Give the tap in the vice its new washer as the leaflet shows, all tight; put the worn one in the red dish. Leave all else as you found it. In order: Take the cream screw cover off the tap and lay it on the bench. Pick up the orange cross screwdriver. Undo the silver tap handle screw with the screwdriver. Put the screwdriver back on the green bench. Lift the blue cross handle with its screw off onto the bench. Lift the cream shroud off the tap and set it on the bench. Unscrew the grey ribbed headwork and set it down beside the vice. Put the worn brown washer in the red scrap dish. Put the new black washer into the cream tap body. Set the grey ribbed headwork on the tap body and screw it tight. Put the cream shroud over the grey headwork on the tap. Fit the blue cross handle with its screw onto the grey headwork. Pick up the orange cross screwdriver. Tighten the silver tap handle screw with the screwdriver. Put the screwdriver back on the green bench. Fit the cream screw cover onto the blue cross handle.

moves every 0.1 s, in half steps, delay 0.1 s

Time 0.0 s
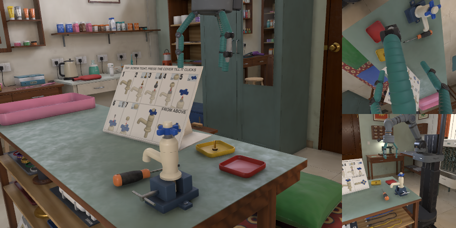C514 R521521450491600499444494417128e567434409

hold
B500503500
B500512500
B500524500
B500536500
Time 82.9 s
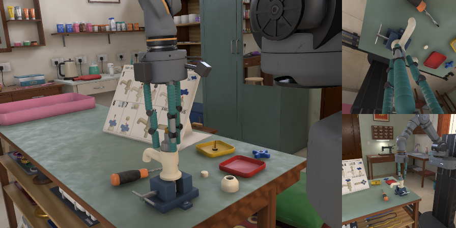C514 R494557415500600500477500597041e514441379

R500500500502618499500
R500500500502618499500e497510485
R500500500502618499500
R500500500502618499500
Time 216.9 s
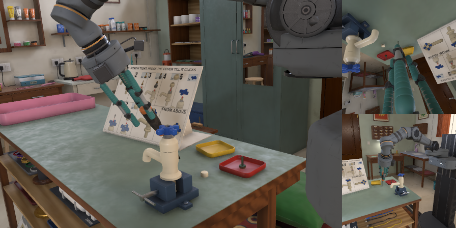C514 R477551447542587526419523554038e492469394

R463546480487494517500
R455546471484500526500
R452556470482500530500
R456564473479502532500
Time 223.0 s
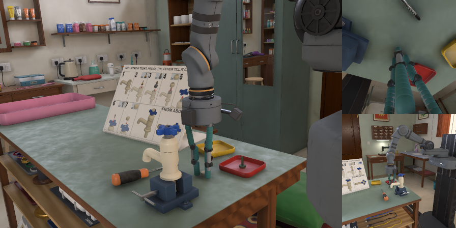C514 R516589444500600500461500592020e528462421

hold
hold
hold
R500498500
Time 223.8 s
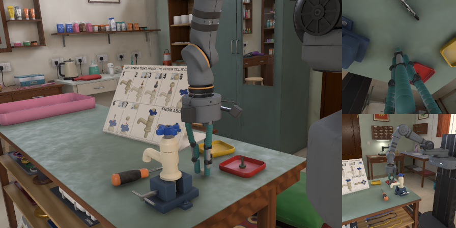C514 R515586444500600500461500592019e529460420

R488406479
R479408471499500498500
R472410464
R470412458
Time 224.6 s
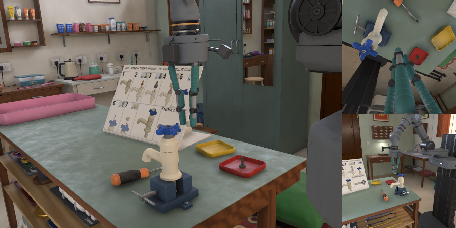C514 R506547431499600501461499592019e533435395

R453464438
R458484441
R467498454
R479504471
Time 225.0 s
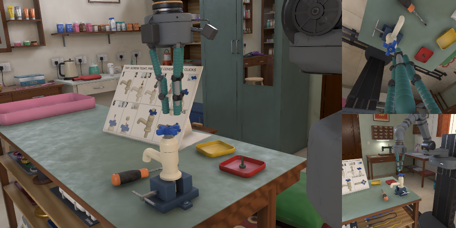C514 R497539418500600500461500592019e531431384

R491504487
hold
R500500500
hold
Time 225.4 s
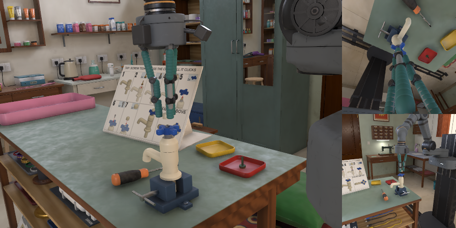C514 R494539414500600500461500592019e529431382

R500504500
R498512501
R498518501
R500520500
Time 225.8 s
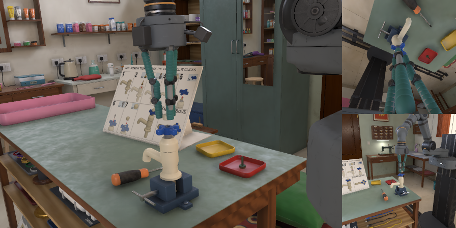C514 R494541414500600500461500592019e529431383

R500516500
R500512500
R500512500
R500512500
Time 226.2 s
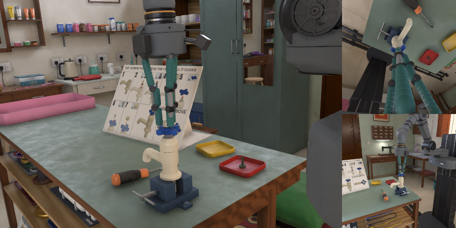C514 R494544414500600500461500592019e527432384

R500518500
R500520500
R499522498
hold
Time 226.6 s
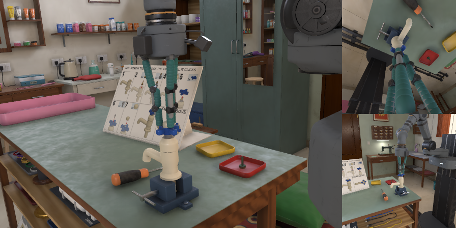C514 R494544415499600500461499592019e527433384

R500520500
R500512500
R500506500
R499500498
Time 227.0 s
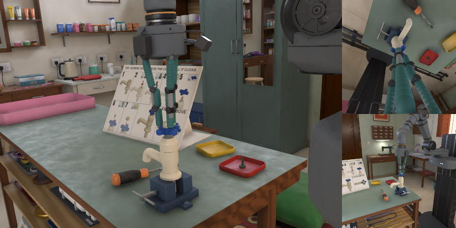C514 R494544415500600500461499592019e527433384

R499496498
hold
hold
hold
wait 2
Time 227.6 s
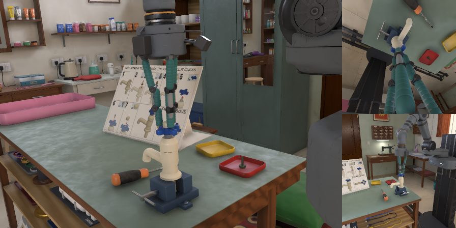C514 R494544415500600500461500592019e527433384

R500498500500500500525
hold
R500490500
R500478500501502502500
R498452504505510507500
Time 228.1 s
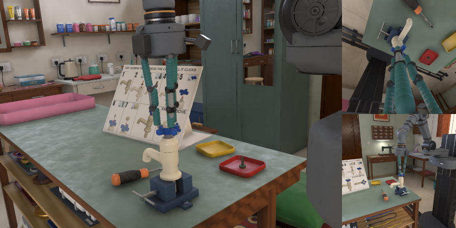C514 R494543414500600500461500592033e528432384

R495430506509520513500
R490430510515532521500
R487444512518540529500
R484454516518544536500e551480437
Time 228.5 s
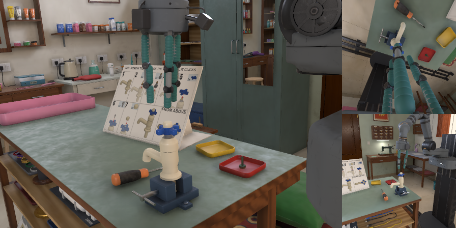C514 R492530416491599508475490596045e537427376

R484456516517546537500e547486435
R483454514515544538500
R485458513512540538500
R493474510506524525500
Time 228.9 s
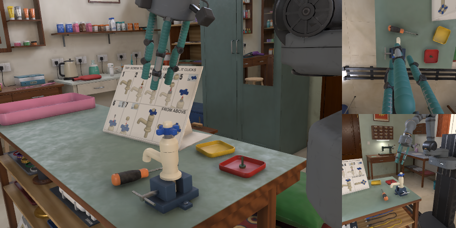C514 R489520419469591527514476596045e547424362

hold
hold
hold
hold
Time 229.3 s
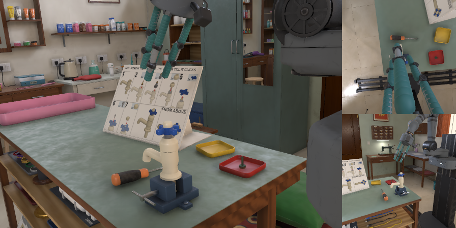C514 R488517420463587533527476593045e551424359

hold
hold
hold
hold
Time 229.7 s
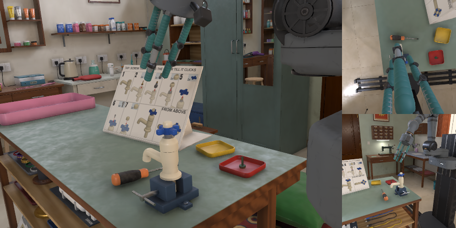C514 R488517420463587533526476593045e551424359

hold
hold
hold
hold
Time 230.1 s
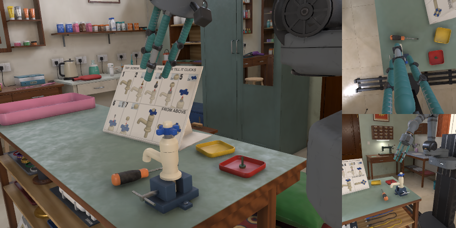C514 R488517420463587533526476593045e551424359

hold
hold
hold
hold
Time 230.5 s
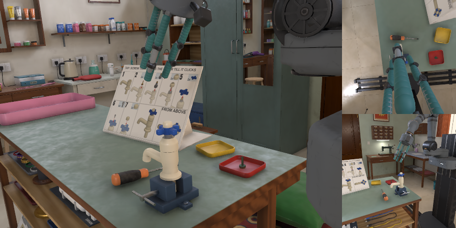C514 R488517420463587533526476593045e551424359

done
